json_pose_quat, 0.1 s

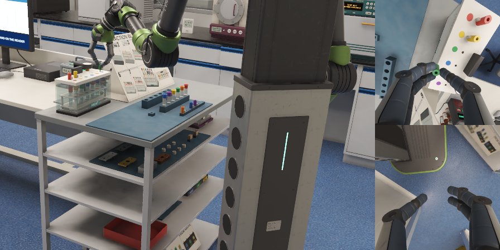R 151 -223 713, 0 0 -100, 100 0 0, 39, tips 0 -29 145, 12 28 147, -12 28 147. L 611 398 1051, 4 8 -100, 44 89 9, 5, tips 0 12 145, 12 -11 146, -12 -10 147. Base. Camera -1176 649 1435, 89 -32 -33, -31 -95 7
{"right": {"position": [0.151, -0.223, 0.713], "rotation": [0.000, 0.707, 0.708, -0.001], "gripper": 0.039, "thumb": [0.000, -0.029, 0.145], "index": [0.012, 0.028, 0.147], "middle": [-0.012, 0.028, 0.147]}, "left": {"position": [0.611, 0.398, 1.051], "rotation": [0.010, 0.226, 0.973, 0.046], "gripper": 0.005, "thumb": [0.000, 0.012, 0.145], "index": [0.012, -0.011, 0.146], "middle": [-0.012, -0.010, 0.147]}, "base": [0.000, 0.000, 0.000]}

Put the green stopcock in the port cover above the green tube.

{"right": {"rotation": [0.001, 0.707, 0.708, -0.001], "gripper": 0.040, "thumb": [0.000, -0.029, 0.146]}, "left": {"position": [0.611, 0.457, 1.049], "rotation": [0.012, 0.222, 0.973, 0.055], "gripper": 0.002, "thumb": [0.000, 0.010, 0.145], "index": [0.012, -0.010, 0.146], "middle": [-0.012, -0.009, 0.146]}}
